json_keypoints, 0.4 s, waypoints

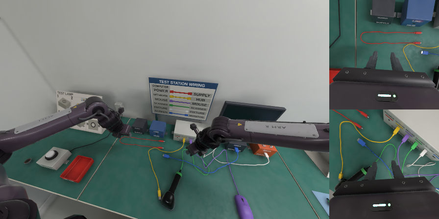R 497 -54 139, 25 23 -94, 67 -74 0, 40. L 491 332 180, 34 0 -94, 0 -100 0, 36. Base. Camera 140 20 709, 76 17 -63, 22 -98 0
{"right": {"points": [466.9, -80.7, 252.0, 477.1, -31.4, 139.0, 517.6, -75.8, 139.3]}, "left": {"points": [450.4, 331.8, 292.4, 491.3, 303.7, 179.6, 491.5, 359.6, 179.6]}, "base": [0.0, 0.0, 0.000]}

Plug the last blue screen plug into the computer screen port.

{"right": {"points": [484.6, -19.6, 225.8, 472.9, 28.4, 112.9, 525.4, 8.9, 113.1]}, "left": {"points": [450.3, 331.7, 292.3, 491.3, 303.6, 179.6, 491.5, 359.4, 179.6]}}
